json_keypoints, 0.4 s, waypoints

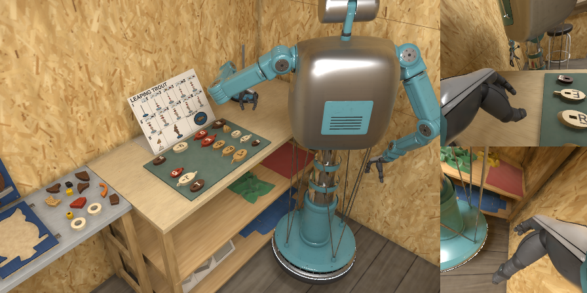R 100 -281 638, -28 3 -96, 91 34 -25, 96, tips 15 -12 123, 21 106 124, 4 106 125. L 265 372 960, -35 1 -94, 2 100 1, 24, tips 15 -20 125, 15 -74 126, 6 -43 74. Base. Camera -1357 380 1950, 79 7 -61, 6 -100 -5
{"right": {"points": [132.9, -285.1, 752.8, 47.1, -300.9, 652.1, 152.1, -261.0, 623.2], "thumb": [15.1, -12.0, 123.1], "index": [21.2, 105.6, 124.2], "middle": [4.1, 106.2, 125.3]}, "left": {"points": [306.8, 370.9, 1072.9, 265.3, 394.3, 960.5, 264.6, 350.1, 960.3], "thumb": [15.0, -19.5, 124.5], "index": [15.2, -74.4, 125.7], "middle": [6.4, -43.2, 73.7]}, "base": [0.0, 0.0, 0.000]}

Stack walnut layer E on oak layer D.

{"right": {"thumb": [15.0, -11.9, 123.1]}, "left": {"points": [203.2, 307.8, 1056.7, 182.3, 349.9, 944.1, 156.4, 314.1, 944.2], "thumb": [15.0, -19.6, 124.8], "index": [14.5, -74.5, 124.9], "middle": [6.4, -43.3, 73.9]}}
